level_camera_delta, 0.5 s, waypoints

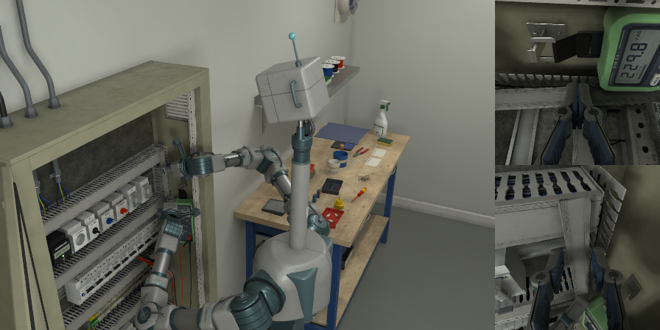R -307 833 1708, -68 35 64, 67 -6 74, 32. L -299 964 1709, -14 0 99, 0 100 0, 0. Base. Camera 1427, 0 43 90, 100 1 0

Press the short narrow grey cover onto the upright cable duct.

R497502503500500500500 L496501501499500500500 B500500500
